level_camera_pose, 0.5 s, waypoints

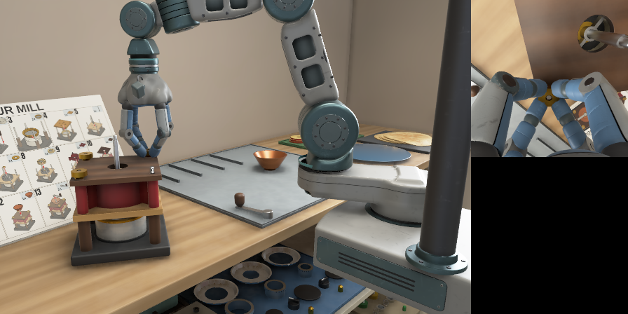R -186 216 888, 0 100 0, -76 0 65, 14, tips 0 -17 156, 16 0 156, 0 16 157, -17 0 156. Base. Camera 397, 0 26 97, 100 0 0
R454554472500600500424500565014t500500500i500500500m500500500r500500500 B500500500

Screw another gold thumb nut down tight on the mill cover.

R453554472500600500464500593000t500518490i472500482m500471481r529500481
